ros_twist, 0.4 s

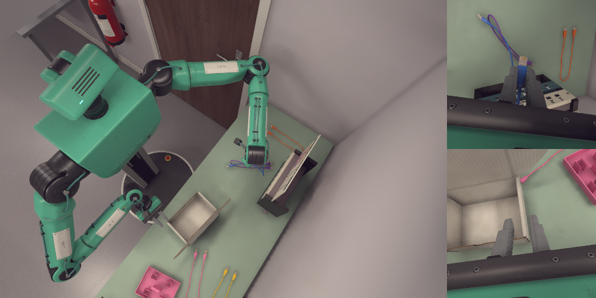R 353 -158 185, 70 -9 -71, -13 -99 -1, 23. L 516 315 295, -11 33 -94, 26 92 29, 12. Base. Camera 596 -108 1396, -18 31 -93, 81 58 4

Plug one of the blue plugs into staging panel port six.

right_twist: {linear: {x: 0.000, y: 0.000, z: 0.000}, angular: {x: 0.00, y: 0.00, z: 0.00}}
right_gripper: {position: 0.023}
left_twist: {linear: {x: 0.016, y: -0.008, z: 0.132}, angular: {x: 0.17, y: 0.32, z: -1.54}}
left_gripper: {position: 0.000}
cmd_vel: {linear: {x: 0.000, y: 0.000}, angular: {z: 0.000}}
